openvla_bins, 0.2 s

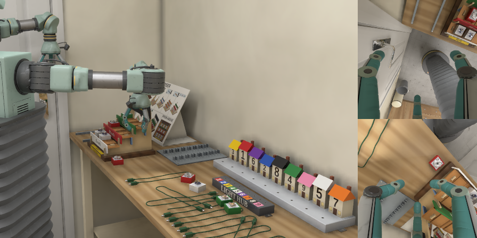R -169 36 1977, -4 97 24, -60 -22 77, 62, tips 0 -39 147, 33 19 146, -34 20 147. L -605 -222 2229, -1 97 24, 97 6 -23, 142, tips 0 82 147, 71 -41 147, -71 -41 147. Base. Camera 666, 1 -97 -24

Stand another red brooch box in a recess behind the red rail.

152 145 105 129 146 133 111 128 128 128 128 128 128 128 128 128 128 128 128 128 128 128 255 128 128 128 128 128 128 128 128 128 128 128 128
